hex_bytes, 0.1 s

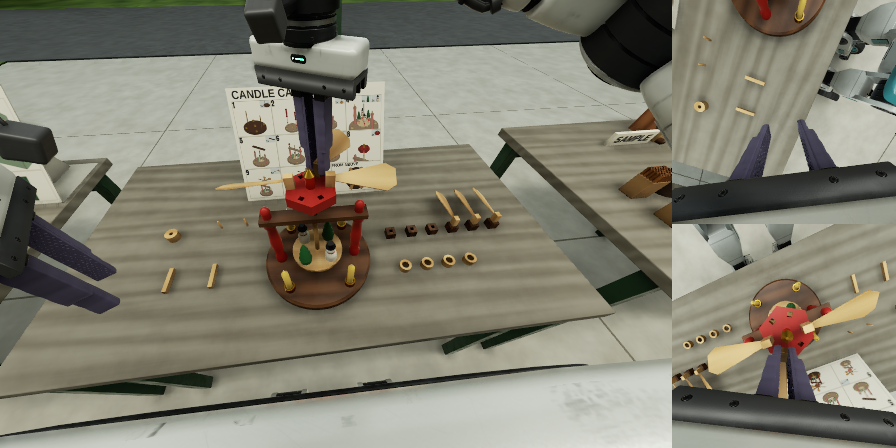R -30 230 310, 1 100 0, -91 1 41, 11. L -321 293 124, 0 100 0, 58 0 -81, 45. Base. Head -6 52. Camera 500, 0 78 62, 100 0 0

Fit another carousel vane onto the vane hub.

80180280F800800800FFE800800800800800800A54800800800800800
